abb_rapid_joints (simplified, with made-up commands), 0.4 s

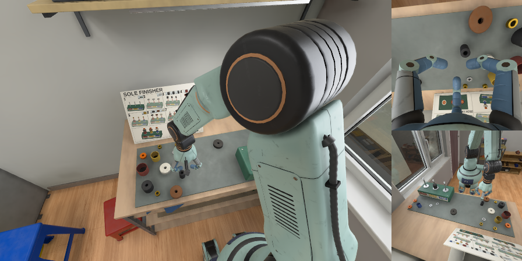R joints -24 22 119 -6 32 -28, 369 169 919, 0 0 -100, 56 83 -1, 39, tips 0 -27 133, 24 14 133, -24 14 133. Torso joints 286. Base. Camera 47 194 1534, 63 -13 -76, -21 -98 0
MoveAbsJ [-23.8,22.0,119.5,-5.6,32.5,-27.7], v10, fine, tool0;
g_MoveTo 38.9;
Set_thumb [0.0,-27.4,133.0];
Set_index [23.8,13.9,132.5];
Set_middle [-23.6,13.9,132.8];
Set_torso [286.4];
Set_base [0.0,0.0,0.0];

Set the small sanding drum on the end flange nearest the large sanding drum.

MoveAbsJ [-26.2,29.3,117.6,-6.6,27.0,-24.3], v150, fine, tool0;
g_MoveTo 38.7;
Set_thumb [0.0,-28.0,132.9];
Set_index [23.9,14.0,133.2];
Set_middle [-23.8,14.1,132.8];
